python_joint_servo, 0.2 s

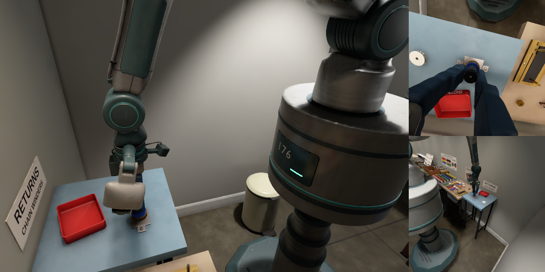R joints 8 56 105 0 19 0, 547 -77 68, 1 0 -100, 15 99 0, 24. Torso joints 247. Base. Camera 580 373 496, -36 -80 -49, -92 40 3
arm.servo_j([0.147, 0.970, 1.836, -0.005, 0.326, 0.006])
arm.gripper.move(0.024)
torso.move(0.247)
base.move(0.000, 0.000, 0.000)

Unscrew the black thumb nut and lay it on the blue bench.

arm.servo_j([0.151, 0.964, 1.852, -0.001, 0.325, -0.499])
arm.gripper.move(0.012)
